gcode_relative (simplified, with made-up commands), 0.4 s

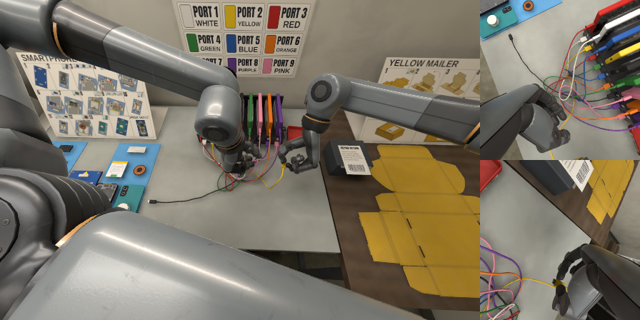R 408 -16 131, -39 63 -67, -27 -77 -57, 0, tips 17 35 108, 25 57 108, 6 45 64, -14 42 57. L 385 73 161, 43 -63 -64, 27 -59 76, 16, tips 17 -30 124, 25 -63 124, 6 -63 125, -13 -40 66. Base. Head 18 58. Camera 116 22 579, 51 17 -84, 31 -95 0

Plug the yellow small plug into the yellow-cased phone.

T1 G91 G1 X5.1 Y29.9 Z1.2 A3.9 B-6.0 C16.1 S0.5
T2 G91 G1 X1.9 Y-2.2 Z-0.7 A0.5 B0.8 C0.1 S15.9
